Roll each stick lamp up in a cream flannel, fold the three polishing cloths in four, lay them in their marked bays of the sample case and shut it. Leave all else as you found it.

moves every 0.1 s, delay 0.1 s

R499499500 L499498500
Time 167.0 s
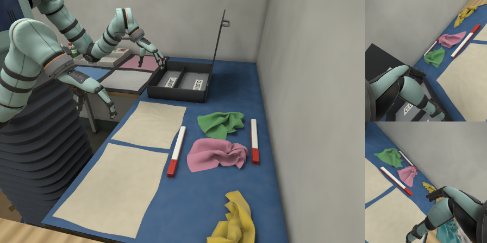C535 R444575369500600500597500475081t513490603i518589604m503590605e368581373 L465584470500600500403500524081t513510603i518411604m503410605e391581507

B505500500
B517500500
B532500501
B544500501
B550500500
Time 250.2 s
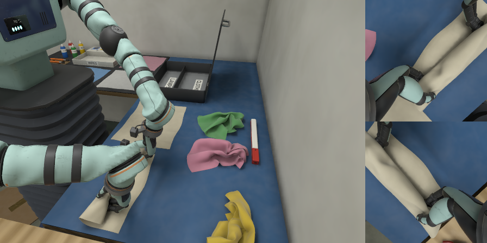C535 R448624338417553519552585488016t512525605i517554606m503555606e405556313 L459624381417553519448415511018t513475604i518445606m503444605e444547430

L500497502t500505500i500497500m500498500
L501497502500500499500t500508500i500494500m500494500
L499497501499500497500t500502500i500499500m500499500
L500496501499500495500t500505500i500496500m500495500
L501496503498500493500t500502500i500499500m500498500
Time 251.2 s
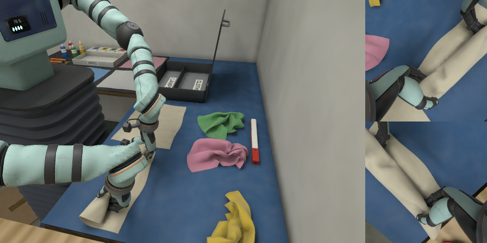C535 R448624338417553519552585488016t513525605i517554606m503554606e405556313 L460623381429568516434427515039t512486604i518435606m503435606e454547443

L498497502497500489500t501502500
L497497502497500488500t501503500i500498500m500497500
L496498502497500488500i500498500
L496498502497500487500t500502500i500498500m500498500
L496498502497500486500t500502500i500498500m500498500
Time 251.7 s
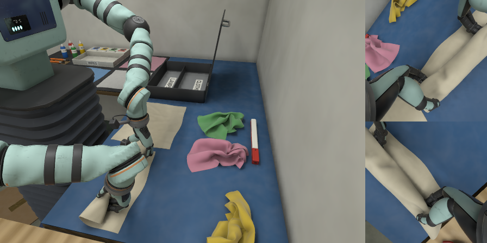C535 R448624338417553519552585488016t513525605i517554606m503554606e405556313 L460623381446583512419444519046t513490604i518432606m503431606e459543449

L496498502497500485500i500498500
L496498502497500485500t500502500i500498500m500498500
L495499502496500485500
L495499502496500485500t500502500i500498500m500498500
L496499502497500485500
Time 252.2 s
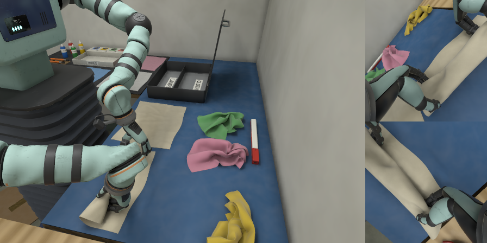C535 R448624338417553519552585488016t513525605i517554606m503554606e405556313 L459623381471596506407471521051t513492604i518429606m503429606e461541450

L496499502497500485500
L496499502497500485500
L496499502496500485500
L496499502496500485500
L496500501496500484500e489520501
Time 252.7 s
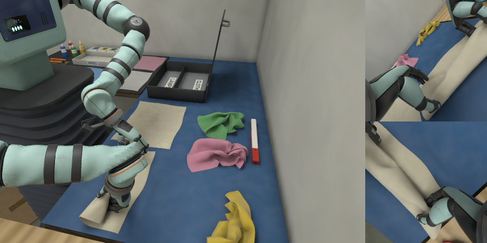C535 R448624338417553519552585488016t513525605i517554606m503554606e405556313 L458623382500600500403500522054t513494604i518427606m503427605e459544449

L496500502496500483500e485527505
L496500502496500483500i500501500e483528506
R499498501 L496500502496500484500e482527506
L496500502497500484500e482525506
L496500502497500485500e482523505
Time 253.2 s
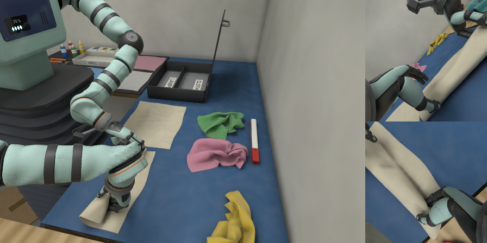C535 R448624338417553519552585488016t513525605i517554606m503554606e405556313 L458624382530595493407531521053t513494604i518428606m503427605e451557451

L497500501497500487500t500499500e483520505
L498500502497500489500m500501500
L498500502498500492500e489510502
L498500501499500495500
L499499501
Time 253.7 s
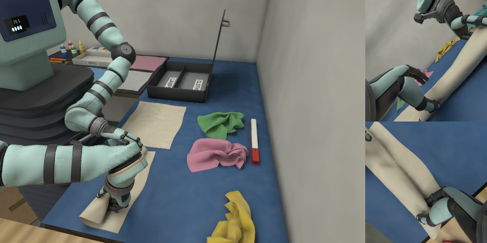C535 R448624338417553519552585488016t513525605i517554606m503554606e405556313 L457624382550586489416551519053t513493604i518428606m503428606e443567453

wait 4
L500499501
hold
hold
hold
R499498501499500497500 L500498501500500503500t500501500i500499500m500499500
R498498501498500493500 L499497501501500505500e503500505
